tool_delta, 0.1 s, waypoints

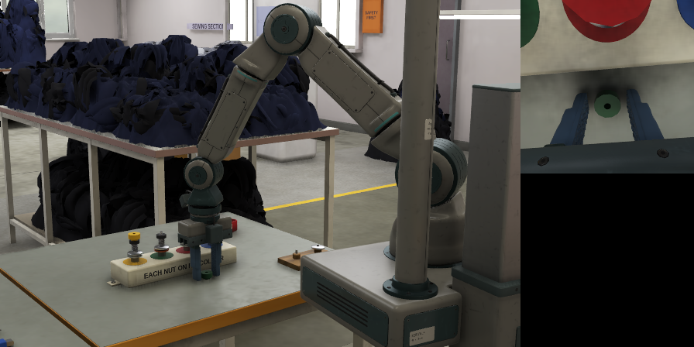R -117 540 1523, 1 100 0, 79 -1 61, 38. Base. Camera 1373, 0 21 98, 100 0 0

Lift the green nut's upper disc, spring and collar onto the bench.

R502499438500500500504 B500500500
